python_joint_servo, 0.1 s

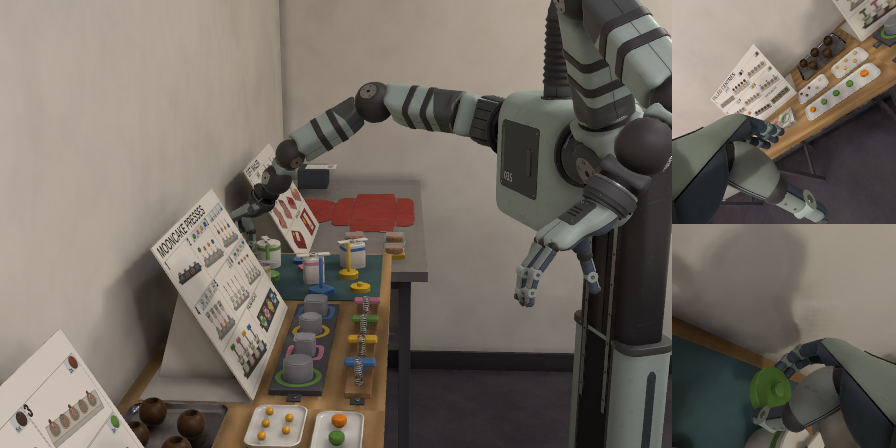R joints 105 51 31 63 33 9 -22, 570 -568 56, 4 -4 -100, 68 -73 5, 45, tips 13 7 105, 20 64 105, 5 65 105, -8 34 50. L joints 157 11 -82 126 -62 -16 -48, 308 469 273, 0 0 -100, -100 0 0, 81, tips 13 10 103, 18 -89 104, 3 -89 105, -11 -90 102. Torso joints 806. Base. Camera 805 1329 625, -23 -94 -26, -97 25 -2
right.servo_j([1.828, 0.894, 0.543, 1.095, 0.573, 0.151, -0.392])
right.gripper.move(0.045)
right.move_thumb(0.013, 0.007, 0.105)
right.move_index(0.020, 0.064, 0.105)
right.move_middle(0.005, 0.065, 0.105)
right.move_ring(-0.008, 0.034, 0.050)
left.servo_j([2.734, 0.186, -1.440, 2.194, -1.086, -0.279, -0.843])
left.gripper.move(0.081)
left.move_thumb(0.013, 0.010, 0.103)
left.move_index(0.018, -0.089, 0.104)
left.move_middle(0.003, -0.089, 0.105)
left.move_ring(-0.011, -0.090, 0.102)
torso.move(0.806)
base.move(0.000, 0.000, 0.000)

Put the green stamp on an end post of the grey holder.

right.servo_j([2.046, 0.966, 0.518, 1.362, 0.698, 0.261, -0.397])
right.gripper.move(0.030)
right.move_thumb(0.014, 0.026, 0.102)
right.move_index(0.019, 0.055, 0.104)
right.move_middle(0.005, 0.057, 0.103)
right.move_ring(-0.008, 0.034, 0.049)
left.servo_j([2.732, 0.186, -1.438, 2.192, -1.085, -0.278, -0.840])
